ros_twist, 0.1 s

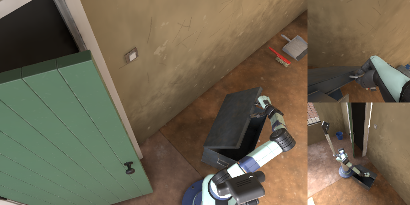R 674 -283 709, 38 12 -92, 87 28 40, 0, tips 12 40 124, 17 49 125, 6 45 62, -10 42 56, -22 41 51. Camera -341 232 2598, 46 12 -88, 9 -99 -8

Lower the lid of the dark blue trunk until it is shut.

twist: {linear: {x: -0.065, y: -0.143, z: -0.170}, angular: {x: -0.04, y: 0.09, z: -0.25}}
gripper: {position: 0.000}
thumb: {thumb_x: 0.002, thumb_y: 0.016, thumb_z: -0.011}
index: {index_x: 0.005, index_y: -0.018, index_z: -0.011}
middle: {middle_x: 0.000, middle_y: 0.000, middle_z: 0.000}
ring: {ring_x: 0.000, ring_y: 0.000, ring_z: 0.000}
little: {little_x: 0.000, little_y: 0.000, little_z: 0.000}
